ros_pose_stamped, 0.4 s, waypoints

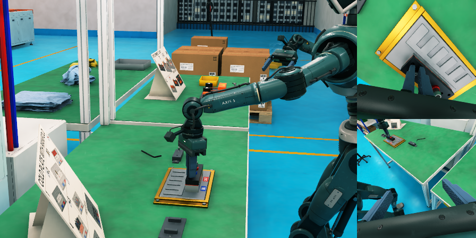R 365 -287 270, 29 77 -57, 94 -35 0, 110. L 422 634 71, 0 0 -100, 71 -70 0, 9. Base. Camera -86 1964 626, 37 -89 -26, -92 -39 2
right_pose: {position: {x: 0.3650, y: -0.2870, z: 0.2700}, orientation: {x: -0.729, y: -0.504, z: -0.381, w: 0.264}}
right_gripper: {position: 0.1100}
left_pose: {position: {x: 0.4223, y: 0.6341, z: 0.0708}, orientation: {x: 0.923, y: 0.385, z: 0.001, w: 0.000}}
left_gripper: {position: 0.0088}
base: {forward: 0.0000, left: 0.0000, turn_left: 0.000}

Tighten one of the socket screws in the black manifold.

right_pose: {position: {x: 0.3653, y: -0.2871, z: 0.2701}, orientation: {x: -0.729, y: -0.504, z: -0.381, w: 0.264}}
left_pose: {position: {x: 0.4179, y: 0.6357, z: 0.0712}, orientation: {x: 0.767, y: 0.641, z: -0.001, w: 0.002}}
left_gripper: {position: 0.0240}
base: {forward: 0.0000, left: -0.0004, turn_left: 0.000}
